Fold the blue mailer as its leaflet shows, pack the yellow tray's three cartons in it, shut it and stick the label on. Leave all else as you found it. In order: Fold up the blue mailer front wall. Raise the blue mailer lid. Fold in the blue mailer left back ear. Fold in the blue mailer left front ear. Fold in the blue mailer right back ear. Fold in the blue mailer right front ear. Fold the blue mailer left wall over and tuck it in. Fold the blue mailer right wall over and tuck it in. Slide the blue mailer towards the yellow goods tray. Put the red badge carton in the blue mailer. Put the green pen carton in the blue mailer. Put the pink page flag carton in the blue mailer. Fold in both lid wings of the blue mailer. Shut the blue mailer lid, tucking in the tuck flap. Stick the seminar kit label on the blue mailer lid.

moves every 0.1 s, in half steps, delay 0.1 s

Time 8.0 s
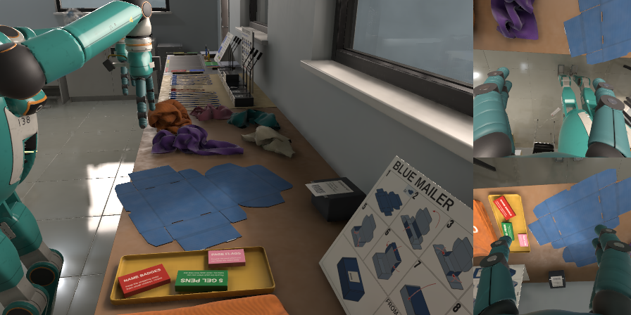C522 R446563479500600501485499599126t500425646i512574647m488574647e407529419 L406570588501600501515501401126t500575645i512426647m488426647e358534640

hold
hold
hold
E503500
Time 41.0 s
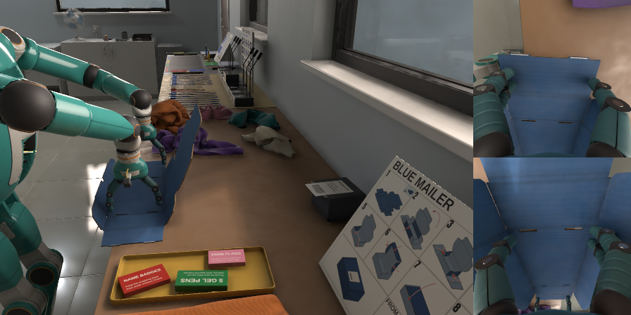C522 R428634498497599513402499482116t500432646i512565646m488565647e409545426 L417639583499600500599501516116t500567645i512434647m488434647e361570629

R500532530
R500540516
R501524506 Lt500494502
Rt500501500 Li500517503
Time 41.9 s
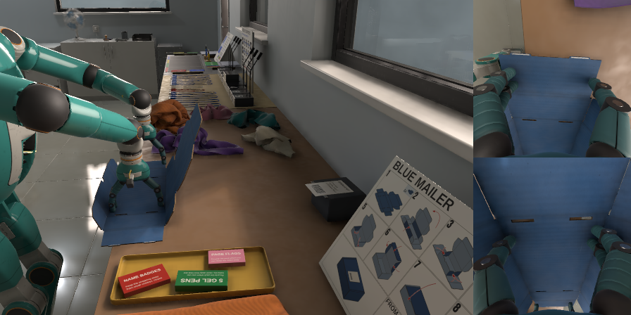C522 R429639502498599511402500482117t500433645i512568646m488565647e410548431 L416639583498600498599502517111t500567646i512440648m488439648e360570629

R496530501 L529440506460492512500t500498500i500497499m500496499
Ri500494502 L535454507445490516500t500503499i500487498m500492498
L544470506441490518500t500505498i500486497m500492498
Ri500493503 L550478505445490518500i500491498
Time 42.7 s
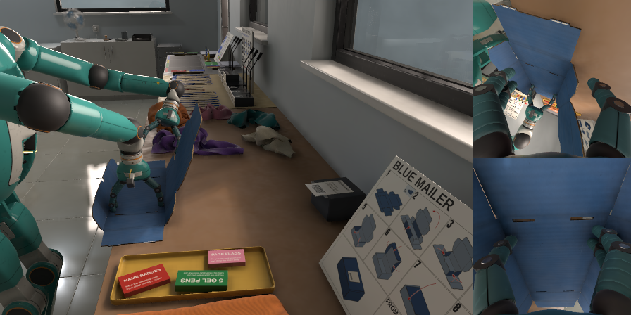C522 R429639502498599511402500482116t500434646i512569646m488565647e410548431 L432624583482574435592535515115t500566645i512435647m488435647e368569622

L494520428529510498500
Rt500498500i500489503 L452508437527508498500
L425498445518506501500e459514533
Ri500489503 L428492435512504502500
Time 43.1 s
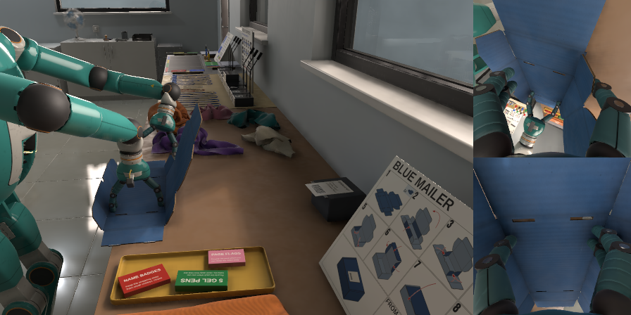C522 R429639502498599511402500482117t500433646i512568646m488565647e410548431 L426626569480583449593532515116t500567645i512434647m488435647e370570620

Rt500498499i500488503 L450492424510504503500t500499501
L478496424510504503500
L480496453508504503500
Ri500488504 L452498509508504503500t500498501
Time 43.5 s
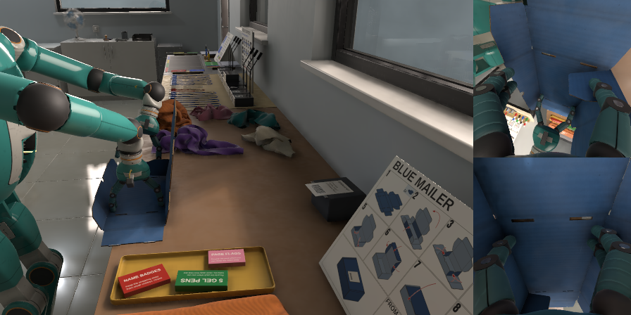C522 R428639502498599511402499482117t500432645i512568646m488565647e410548431 L416624554477587457593532516116t500568646i512434647m488435647e368572620

Ri500487504 L427504556508504499500
L421512572514504490500t500499500
Ri500486504 L436522566517504478500
L464532553521504469500t500500499
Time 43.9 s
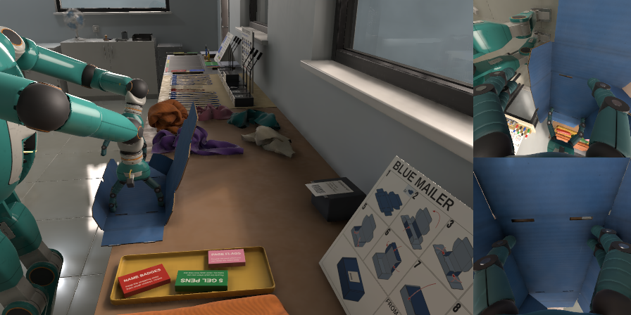C522 R428639502497599510402499482117t500432645i512568646m488565647e410548431 L400627567485593467596522516115t500566646i512434647m488435647e353569634

Rt500499501 L496532540521500467500
Ri500485504 L525522526516494474500t500501500
Rt500500501 L540512514512490486500
L546508504509488495500
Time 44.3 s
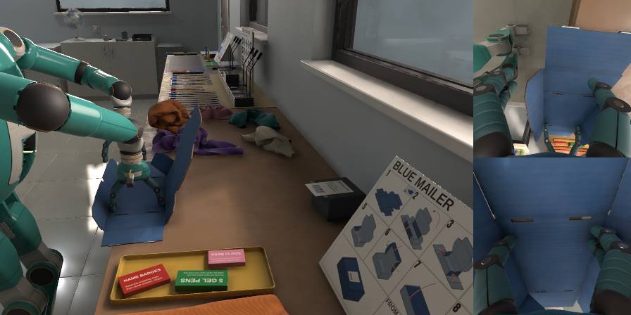C522 R428639502497599511402499482117t500432646i512567646m488565647e410548431 L403631573504598480598500521116t500567645i512434647m488434647e349568637

L543504498506490501500
Ri500485503 L537502493504494503500
L534502489504498503500
Ri500484503 L533500482504500501500
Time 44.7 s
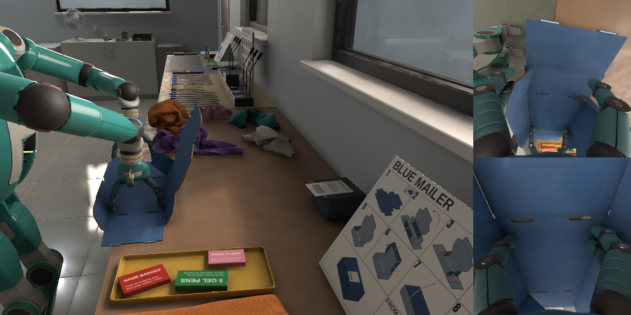C522 R428639502498599510402499482117t500432646i512567646m488565647e410548431 L411632572504599483597500525116t500567646i512434647m488433646e355569632

Rt500501500 L534500475504504501500
Ri500484504 L533500466506508501500
L530500458506510501500
L526500447504510501500m500502501
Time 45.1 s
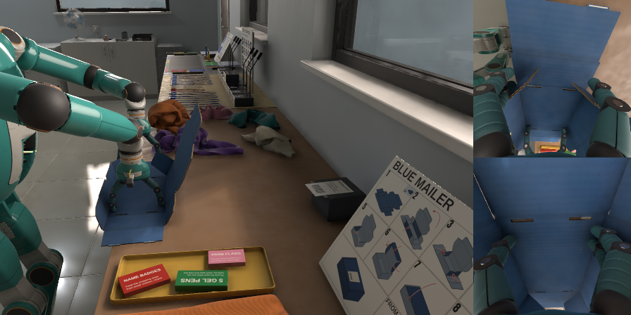C522 R428639502497599510402499482117t500432645i512567646m488565647e410548431 L418631565503599487598499520116t500567646i512434647m488433646e364570625

Ri500483504 L519502434506510503500
Rt500502501 L515506421508504501500
Ri500482504 L512512419508500501500
L509520421508500501500
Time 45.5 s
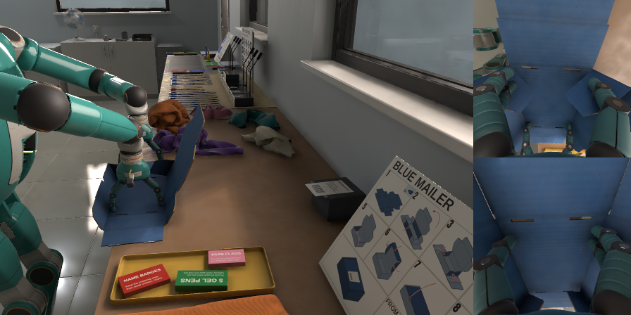C522 R428639502497599510402499482117t500432645i512567646m488565647e410548431 L421632550502600492599500516115t500567646i512434647m488436647e374573612

L511522423502492500500
Ri500481504 L514518419486472500500m500499499
L514516429478466499500
Ri500481505 L510524459486480498500m500499499
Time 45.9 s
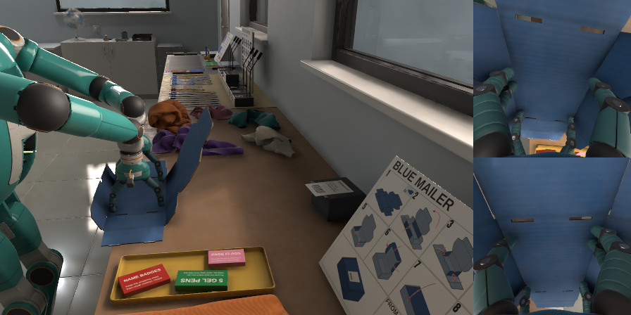C522 R428639502497599511402499482117t500432645i512567646m488565647e410548431 L423635534503599487596501529115t500567646i512434647m488435647e378576602

Ri500480505 L506530485m500499500
Rt500503502 L505528497
L502522498
Ri500480504
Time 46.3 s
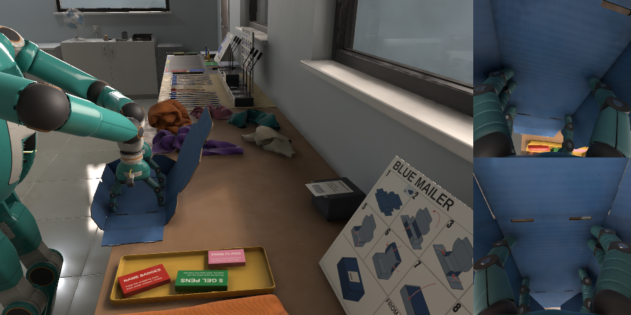C522 R428639502497599510402499482117t500432645i512567647m488565647e410548431 L424639530505599484594501534116t500567646i512433646m488434647e377580599

Ri500480504
Rt500504501
Ri500480504
Li500501501
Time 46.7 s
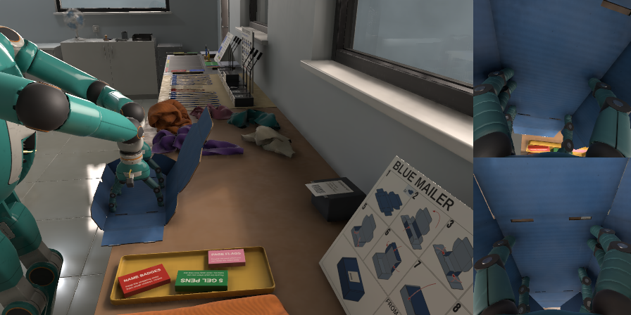C522 R428639502497599510402499482117t500432646i512567647m488565647e410548432 L424639530505599484594501534117t500567645i512434646m488434647e377580598

R501524496 L500522500t500499500
R503494478506502503500t500505501 L500526500
R509466453508502503500i500480503 L500528500
R518454420512500502500t500502500i500491501
R521462396517500507500t500498500i500511498 Li500503502
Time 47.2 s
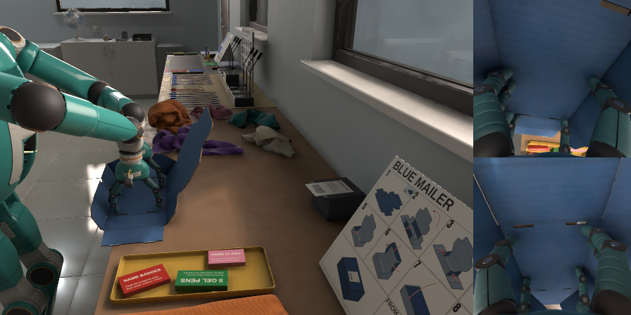C522 R429635497495599513402498483105t500436646i512550650m488565647e409546426 L425639530506599484594500534116t500566645i512432646m488434647e377580599

R531474385524502518500t500497499i500517497 L496528499i500504502
R543480395529504526500i500515497 Lt500501501
R555484427532506533500 Li500505502
R559488466533506535500
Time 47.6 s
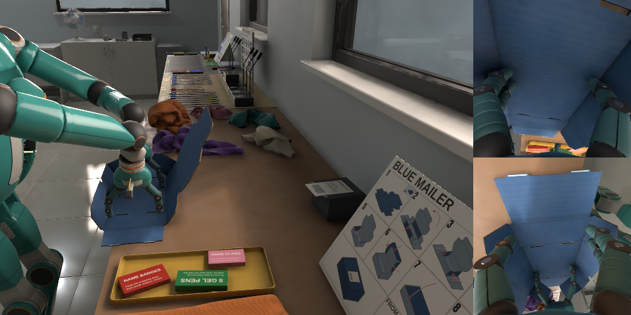C522 R435628474485594529402489484113t500434646i512562648m488565647e398542406 L425639530505599484594500534116t500566645i512432646m488434647e377580598

R554492491528506528500 Lt500501500i500505502
R546496504520506519500
R542498506514506516500
R540498506512504516500 Li500506502
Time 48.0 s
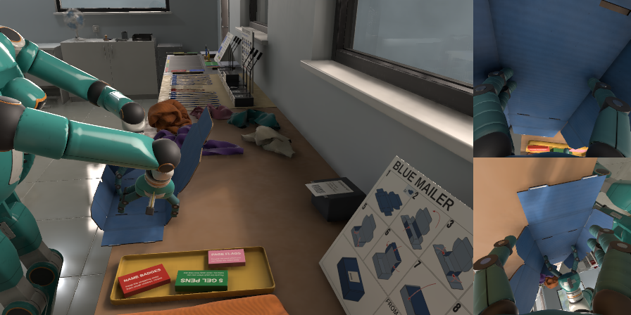C522 R447624471467580550406471484115t500433645i512565647m488565647e402552416 L425639530505599484594500534116t500567646i512432646m488434647e377580598

R541500508512504516500
R532502515508504511500 Lt500501500i500506502
R510512540492498499500
R489520561477492489500 Li500507502
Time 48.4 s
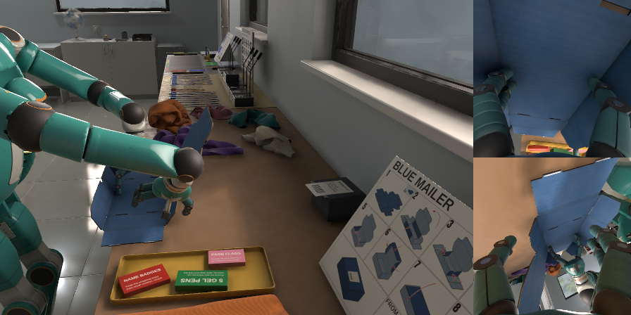C522 R453623473461572557408464484115t500433645i512565647m488565647e407557428 L424639530505599484594500534116t500567645i512433646m488434647e377580598

R460516551477490489500 Lt500501500
R432504525483494494500
R419496515486496496500 Lt500501501
R417494529490496499500 Li500507503
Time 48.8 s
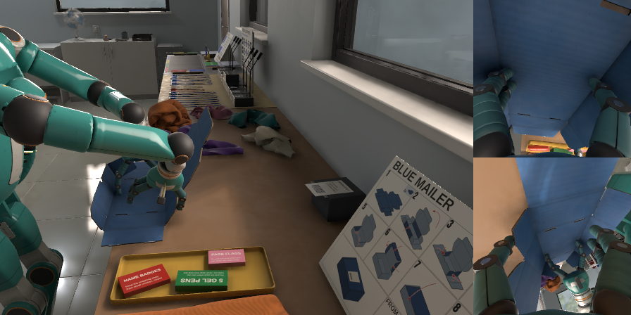C522 R445626483464583543407468483116t500433645i512565647m488565647e406551422 L424639530505599484594501534116t500567645i512433646m488434647e377580598

R422492550492496501500 Li500508503
R447494561492496501500e514480516
R466498552492496501500
R462498495492496501500t500502501
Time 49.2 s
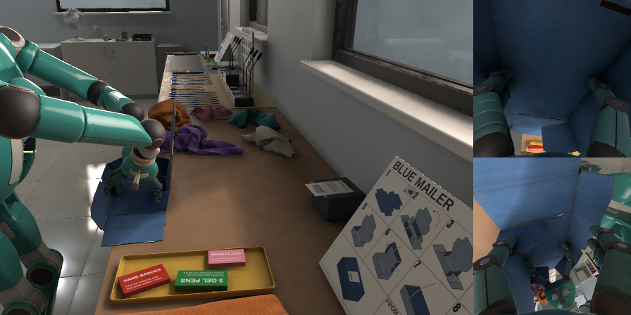C522 R429624492465587535407468484117t500432645i512565647m488565647e405546418 L424639530505599484594501534117t500568646i512433647m488434647e377580598

R448500436492496497500
R446508410492496489500 Lt500501500i500508502
R454518411489496478500 Lt500501499
R477528432491496466500
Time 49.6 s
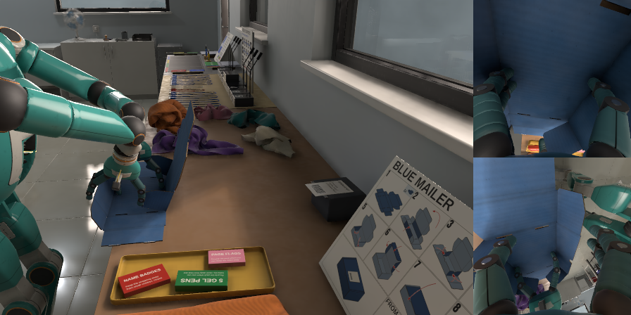C522 R417625480470591527405474484115t500433646i512565647m488565647e398538404 L424639530505599484594501534117t500568646i512434647m488434647e377580598

R501534454491498460500t500499500 Li500508502
R525526477492504469500
R541516494495510479500 Lt500499500
R545508508493510489500 Lt500499501
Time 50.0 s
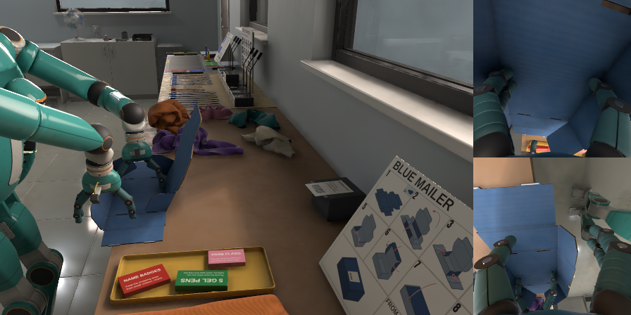C522 R419630471495597522401498486116t500433646i512565647m488565647e394537400 L424639530505599484594501534117t500568645i512434646m488434647e377580598

R540504516494508497500
R536502517496508499500 Lt500499501i500509503
R530502518496506499500
R527502526494500499500
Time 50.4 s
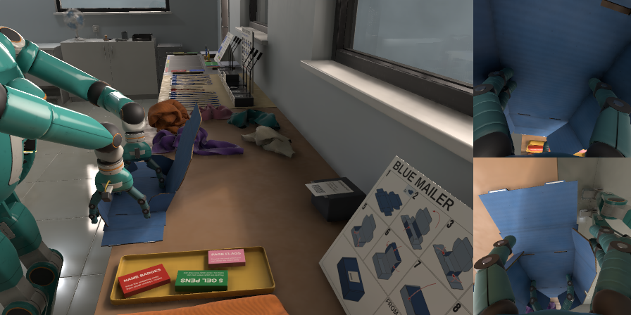C522 R426631474499598519400500492117t500433646i512565647m488567646e398538404 L424639530505599484594501534117t500568645i512433646m488434647e377580598

R524500532494496501500
R521500539496494501500e526500542
R518500547496492499500 Lt500498501i500510503
R510500556496490499500
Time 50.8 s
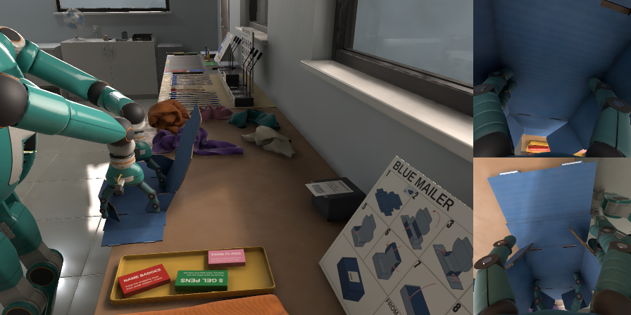C522 R431630482498599515401500489117t500432646i512565647m488567646e404539414 L424639530505599484594501534117t500568645i512433646m488434647e377580598

R501502565494490499500m500498501
R492506574492494499500
R485510579492498499500t500501500
R483518578492500499500m500499500 Li500511503
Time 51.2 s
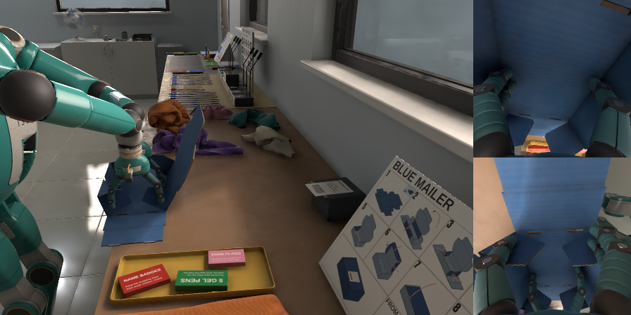C522 R430631496498600509401500483116t500432646i512565647m488565647e410542428 L424639530505599484594501534117t500568645i512433646m488434647e377580598

R490518559494500497500
R499504506502500500500t500500499m500501499
R509490449512500504500t500499499m500502499
R516488417523500505500
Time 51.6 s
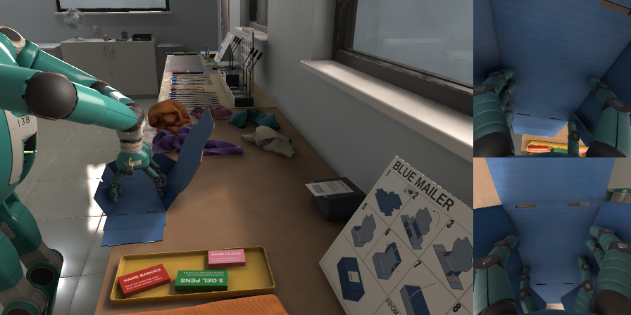C522 R428632503498600508401500483114t500434646i512565647m488564647e410543429 L424639530505599484594501534117t500567645i512433646m488434647e377580598

R521492410535500507500m500503500e450494382 Li500512503
R527494413549506509500m500502500
R531494424557506510500 Lt500497502
R535504438553492512500m500499500e439564433
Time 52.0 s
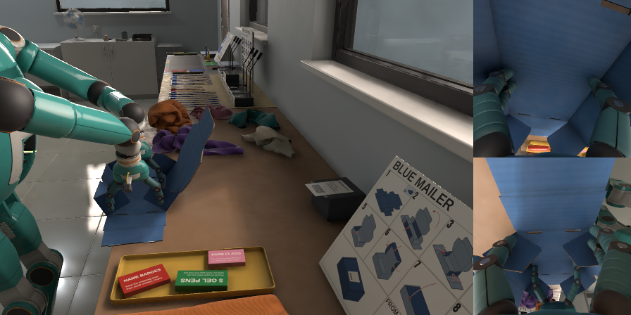C522 R433629485494592538401499485116t500433645i512565647m488567647e397545404 L424639530505599484594501534117t500568645i512433646m488434647e377580598

R537512455547478511500e459592478
R531518470543474510500e480590511 Li500512503
R525520483539476510500
R515518494525482506500 Lt500497501
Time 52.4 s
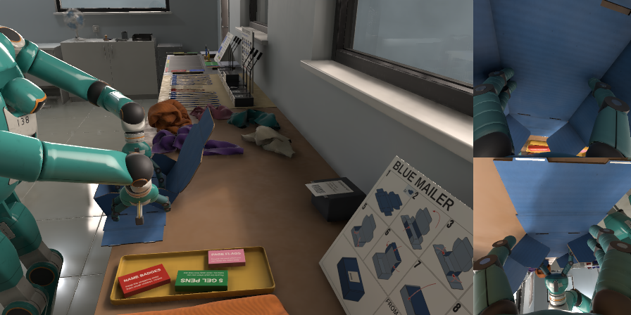C522 R440631476479573566404499471116t500433645i512565647m488566647e392563405 L424639530505599484594500534117t500568646i512434646m488434647e377580598

hold
Lt500496500
hold
hold
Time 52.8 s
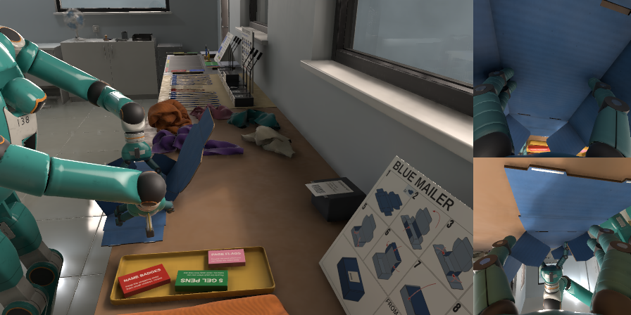C522 R441632476475567570406500466116t500433645i512565647m488566647e392564407 L424639530505599484594500534117t500568646i512433646m488434647e377580598

Li500513503
R502504498
R502506498
Lt500496502
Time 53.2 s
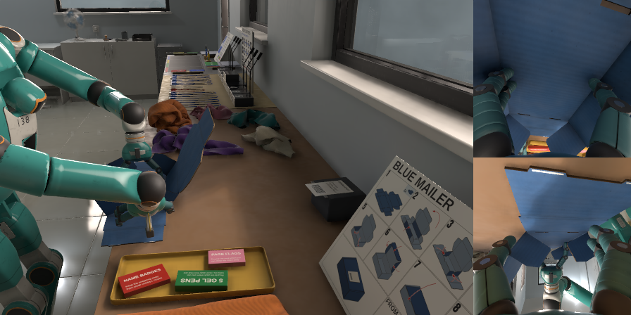C522 R441632476475567570406500466116t500433645i512565647m488566647e392564407 L424639530505599484594501534117t500568645i512433646m488434647e377580598

hold
Li500514504
Lt500495502
Ri500501500
Rt500494498i500506498m500506498
Rt500482493i500519493m500519493
Rt500474487i500529487m500530487
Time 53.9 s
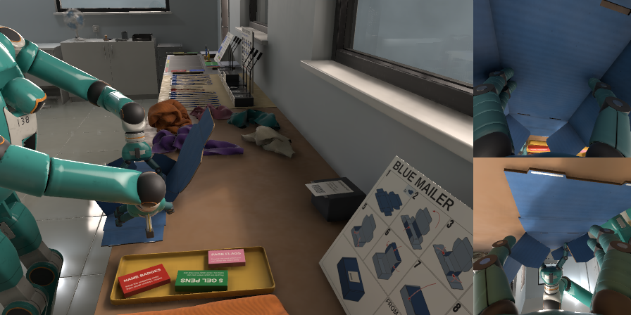C522 R441632476475567570406500466118t500432645i512567647m488567646e392565407 L424639530505599484594501534117t500567646i512433647m488434647e377580598

Rt500474484i500528485m500530484 Li500515503
Rt500483488i500520487 Lt500495501
Rt500489492
Rt500495496
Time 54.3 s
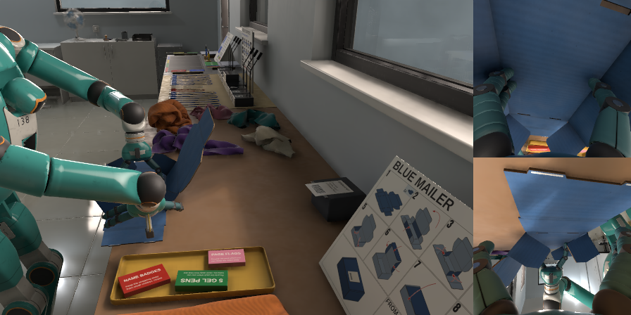C522 R441632476475567570406500466126t500403629i512598632m488599631e392565407 L424639530505599484594501534117t500567646i512433647m488434647e377580598

hold
R501504506504500503500
R501512536513498506500 L498530502
R498518568523496509500 Li500516503
